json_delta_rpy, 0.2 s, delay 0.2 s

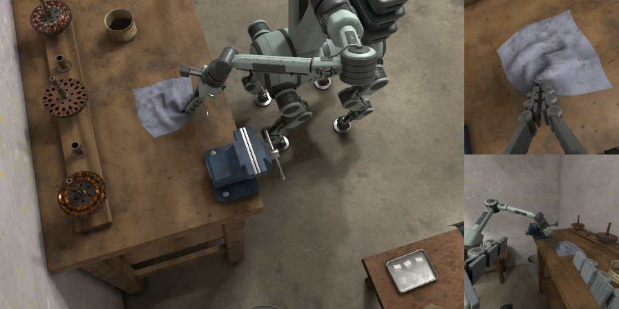R 370 -101 1141, 28 96 -7, 93 -29 -23, 116. L 596 307 901, 49 -8 -87, -16 -99 0, 2. Camera 653 1028 2126, -10 -39 -91, -96 29 -2

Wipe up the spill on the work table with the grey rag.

{"right": {"position": {"x": 0.0, "y": -0.1, "z": 0.0}}, "left": {"position": {"x": -10.9, "y": 23.3, "z": 0.0}, "rotation": {"roll": 0.0, "pitch": -0.1, "yaw": 3.4}, "grip": 0.00}}
